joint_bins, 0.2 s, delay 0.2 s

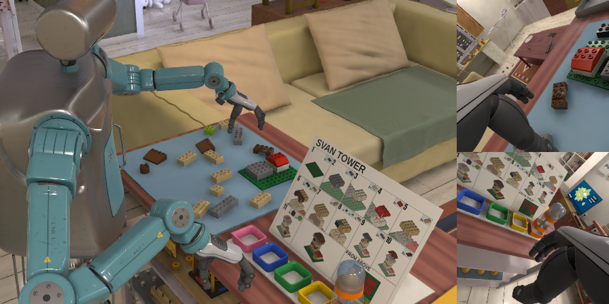R joints -3 60 -1 138 37 -78 42, 385 -321 948, 0 0 -100, 100 0 0, 57, tips 15 10 124, 21 83 125, 4 83 125. L joints 22 56 -12 85 48 -58 15, 518 502 886, 0 0 -100, -98 -18 0, 92, tips 15 7 124, 21 -100 125, 4 -100 125. Torso joints 337. Base. Camera 308 -1316 1852, 7 86 -50, 100 -8 1

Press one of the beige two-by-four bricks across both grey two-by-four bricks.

128 128 128 128 128 128 128 152 128 128 128 128 128 128 128 128 128 126 133 134 101 150 139 98 243 128 128 128 128 128 128 128 128 128 128 128 128 128
